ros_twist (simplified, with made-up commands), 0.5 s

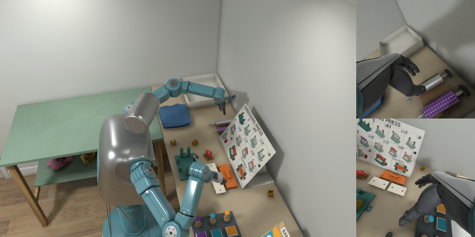R 432 -291 197, -12 40 -91, 97 -14 -19, 96, tips 15 -12 123, 24 105 124, 6 106 125. L 705 300 122, 23 -16 -96, -4 -99 16, 41, tips 15 -19 124, 24 -75 125, 6 -75 125. Base. Camera 107 -1194 1423, 14 75 -65, 98 -22 -3

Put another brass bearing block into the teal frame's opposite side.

right_twist: {linear: {x: 0.015, y: 0.099, z: -0.007}, angular: {x: -0.17, y: -0.01, z: 0.05}}
right_gripper: {position: 0.096}
right_thumb: {thumb_x: 0.000, thumb_y: 0.000, thumb_z: 0.000}
right_index: {index_x: 0.000, index_y: 0.000, index_z: 0.000}
right_middle: {middle_x: 0.000, middle_y: 0.000, middle_z: 0.000}
left_twist: {linear: {x: 0.000, y: 0.000, z: 0.000}, angular: {x: 0.00, y: 0.00, z: 0.00}}
left_gripper: {position: 0.041}
left_thumb: {thumb_x: 0.000, thumb_y: 0.000, thumb_z: 0.000}
left_index: {index_x: 0.000, index_y: 0.000, index_z: 0.000}
left_middle: {middle_x: 0.000, middle_y: 0.000, middle_z: 0.000}
cmd_vel: {linear: {x: 0.000, y: 0.000}, angular: {z: 0.000}}
